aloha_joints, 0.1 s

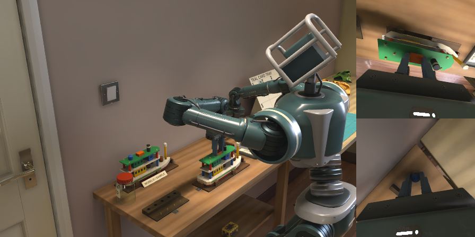R joints 89 38 -114 50 -80 64 -138, 619 -393 16, 14 -7 -99, -50 -86 -1, 22. L joints 107 33 -106 121 99 -77 85, 356 89 128, 1 0 -100, -1 -100 0, 31. Torso joints 350. Base. Camera -479 1213 817, 64 -68 -36, -73 -68 -2
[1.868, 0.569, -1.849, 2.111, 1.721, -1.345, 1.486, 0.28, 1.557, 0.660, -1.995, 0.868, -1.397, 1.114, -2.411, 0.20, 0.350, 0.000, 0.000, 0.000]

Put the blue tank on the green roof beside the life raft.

[1.856, 0.567, -1.861, 2.112, 1.704, -1.334, 1.489, 0.00, 1.557, 0.657, -1.994, 0.862, -1.395, 1.117, -2.414, 0.00, 0.350, 0.000, 0.000, 0.000]
